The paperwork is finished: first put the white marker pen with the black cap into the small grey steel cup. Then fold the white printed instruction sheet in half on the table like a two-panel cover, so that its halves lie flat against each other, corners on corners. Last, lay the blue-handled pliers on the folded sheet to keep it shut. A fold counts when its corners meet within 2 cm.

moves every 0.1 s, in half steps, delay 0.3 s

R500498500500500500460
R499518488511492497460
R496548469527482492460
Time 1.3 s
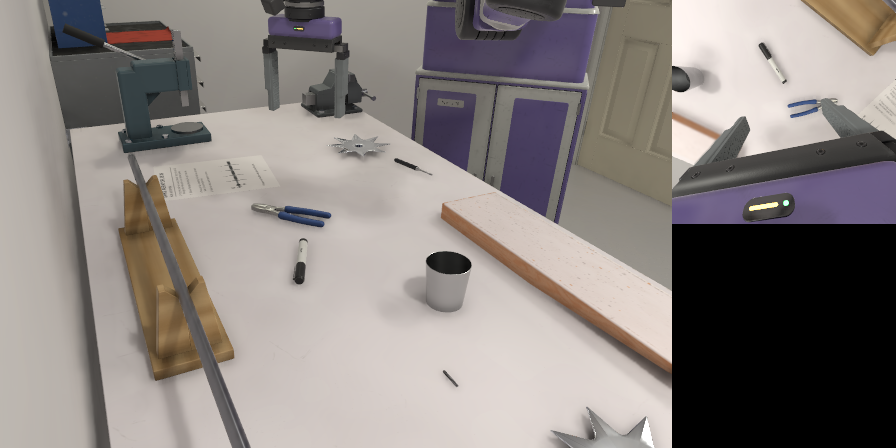C528 R489573484500600500406500535110e566515448

R494568452534478491465
R494576447531480493500
R492580446527482496500
R492582446525482495500e505564498
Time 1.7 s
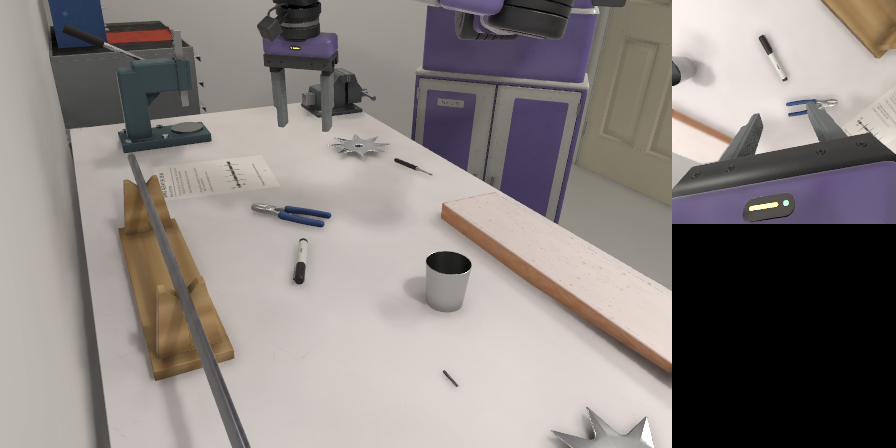C528 R488580479504599514404500526058e567521447

R493582449524482497500
R491582452522484498500
R493588458519486499500
R494592465516488499500
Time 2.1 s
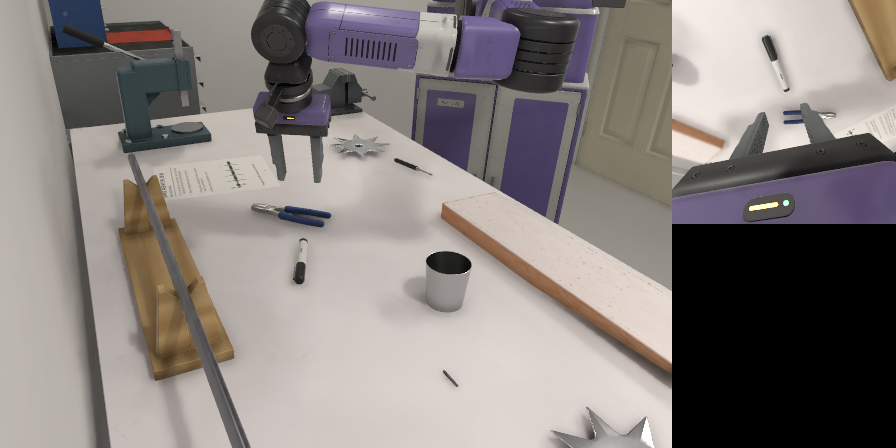C528 R486601465504592538401500510050e569542446

R495568479511492501500e491542509
R499528493
hold
hold
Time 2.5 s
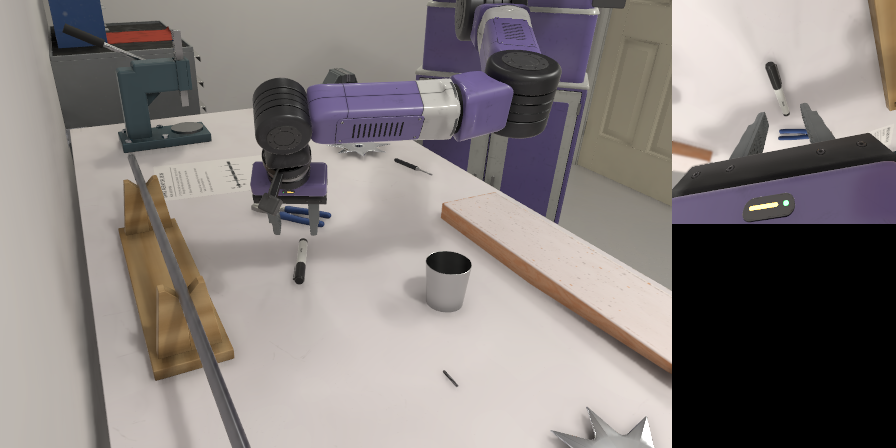C528 R485618458501587550400500502050e566554448

hold
hold
hold
R499494502
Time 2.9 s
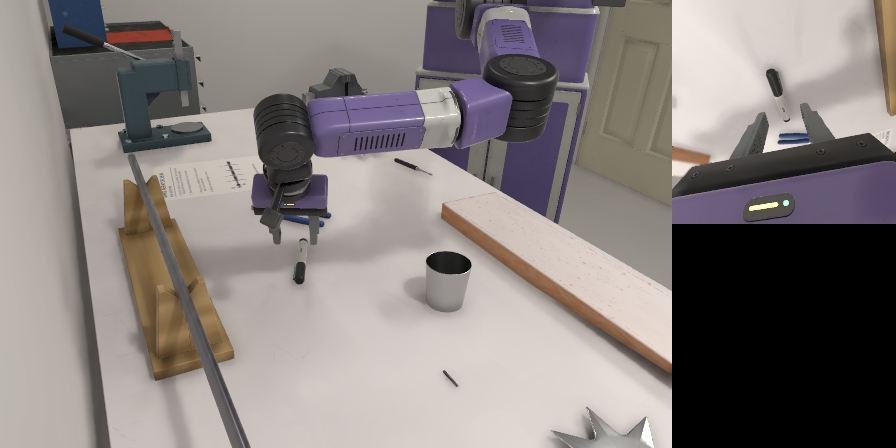C528 R485620457500587550400500501050e566555448

hold
hold
R502500501
R506524497
R510548494
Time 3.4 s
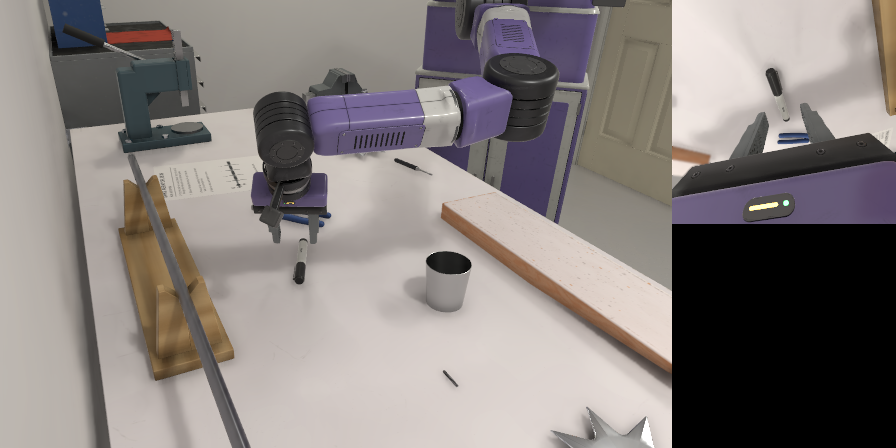C528 R485619458500587550400500501050e566555448

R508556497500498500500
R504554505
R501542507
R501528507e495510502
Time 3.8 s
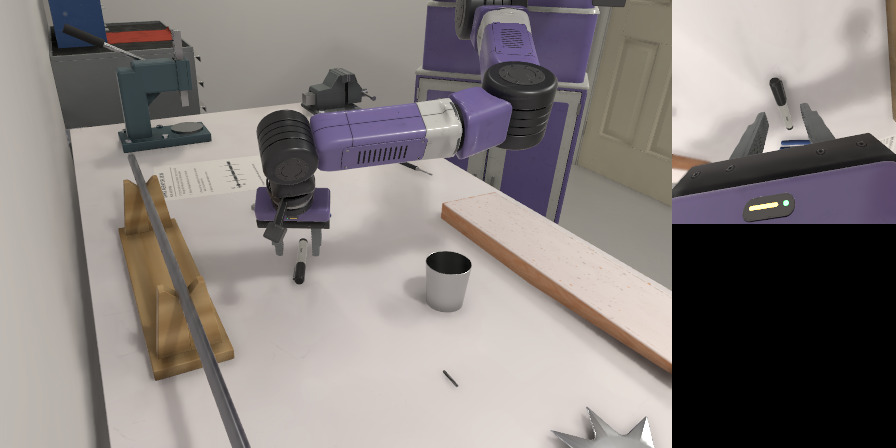C528 R486628457500587550400500501050e567560449

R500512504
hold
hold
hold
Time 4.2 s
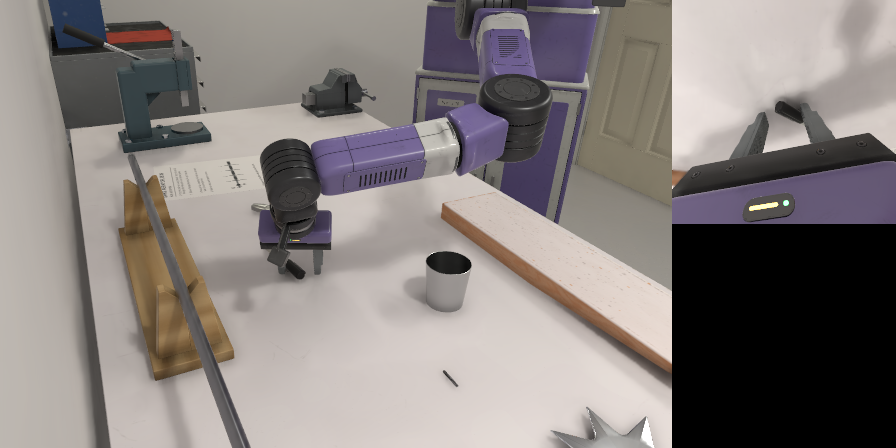C528 R487636458500587550400500501050e566563450

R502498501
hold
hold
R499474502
